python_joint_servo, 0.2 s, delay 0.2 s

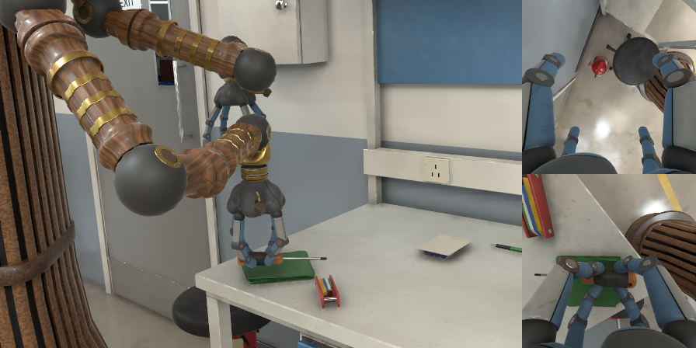R joints 53 52 -111 120 47 -94 -66, 471 -105 57, 0 0 -100, -75 66 0, 37, tips 0 -26 177, 28 -2 176, -3 31 177, -31 1 177. L joints -22 69 95 128 -70 -99 13, 415 525 228, 0 0 -100, 47 -88 0, 195, tips 0 110 179, 110 0 179, 0 -110 179, -110 0 179. Torso joints 449. Camera 490 -1359 531, 0 98 -22, 100 -1 -6
right.servo_j([0.927, 0.901, -1.930, 2.103, 0.828, -1.648, -1.153])
right.gripper.move(0.037)
right.move_thumb(0.000, -0.026, 0.177)
right.move_index(0.028, -0.002, 0.176)
right.move_middle(-0.003, 0.031, 0.177)
right.move_ring(-0.031, 0.001, 0.177)
left.servo_j([-0.392, 1.203, 1.664, 2.239, -1.222, -1.729, 0.225])
left.gripper.move(0.195)
left.move_thumb(0.000, 0.110, 0.179)
left.move_index(0.110, 0.000, 0.179)
left.move_middle(0.000, -0.110, 0.179)
left.move_ring(-0.110, 0.000, 0.179)
torso.move(0.449)

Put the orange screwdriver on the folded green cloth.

right.servo_j([0.933, 0.893, -1.955, 2.078, 0.805, -1.619, -1.162])
right.gripper.move(0.022)
right.move_thumb(-0.002, -0.007, 0.166)
right.move_index(0.007, 0.013, 0.164)
right.move_middle(0.006, 0.004, 0.162)
right.move_ring(-0.003, -0.011, 0.161)
